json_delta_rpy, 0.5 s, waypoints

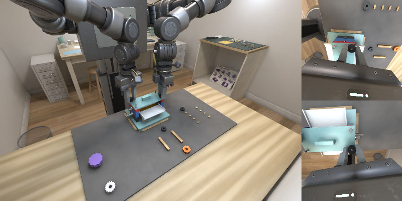R 387 -53 125, 0 0 -100, 22 -97 0, 24. L 433 88 125, 0 0 -100, 99 -13 0, 24. Base. Camera 880 -238 497, -69 41 -59, 50 87 1

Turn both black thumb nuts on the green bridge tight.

{"right": {"position": {"x": -0.4, "y": 1.0, "z": 0.3}, "rotation": {"roll": 0.0, "pitch": -0.1, "yaw": -73.0}, "grip": 0.00}, "left": {"position": {"x": 0.0, "y": 0.7, "z": 0.5}, "rotation": {"roll": 0.4, "pitch": -0.3, "yaw": -73.1}, "grip": 0.00}, "base": {"forward": 0.0, "left": 0.0, "turn_left": 0.1}}
